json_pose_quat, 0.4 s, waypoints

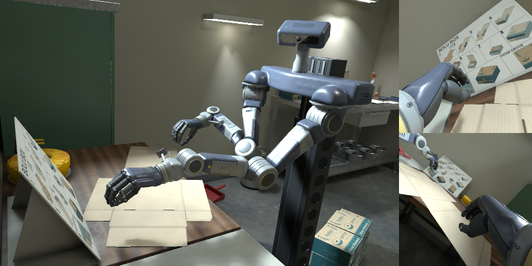R 438 -236 906, 59 19 -79, 75 24 62, 16, tips 15 31 124, 21 62 125, 4 63 125, -12 65 122, -28 66 109. L 821 189 911, 62 -4 -79, -78 -12 -61, 13, tips 16 -36 122, 21 -62 124, 4 -66 125, -12 -64 122, -28 -66 109. Base. Camera 993 968 1358, -45 -84 -29, -89 45 8
{"right": {"position": [0.438, -0.236, 0.906], "rotation": [0.192, 0.555, 0.765, 0.264], "gripper": 0.016, "thumb": [0.015, 0.031, 0.124], "index": [0.021, 0.062, 0.125], "middle": [0.004, 0.063, 0.125], "ring": [-0.012, 0.065, 0.122], "little": [-0.028, 0.066, 0.109]}, "left": {"position": [0.821, 0.189, 0.911], "rotation": [0.204, -0.704, 0.631, -0.256], "gripper": 0.013, "thumb": [0.016, -0.036, 0.122], "index": [0.021, -0.062, 0.124], "middle": [0.004, -0.066, 0.125], "ring": [-0.012, -0.064, 0.122], "little": [-0.028, -0.066, 0.109]}, "base": [0.000, 0.000, 0.000]}

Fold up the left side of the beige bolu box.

{"right": {"position": [0.438, -0.235, 0.906], "gripper": 0.019, "thumb": [0.015, 0.029, 0.125], "index": [0.021, 0.063, 0.125], "middle": [0.004, 0.064, 0.125], "little": [-0.027, 0.067, 0.109]}, "left": {"position": [0.840, 0.158, 0.903], "rotation": [0.219, -0.636, 0.700, -0.240], "gripper": 0.007, "thumb": [0.016, -0.041, 0.122], "index": [0.021, -0.057, 0.124], "middle": [0.004, -0.060, 0.125], "ring": [-0.012, -0.060, 0.122], "little": [-0.028, -0.062, 0.109]}}
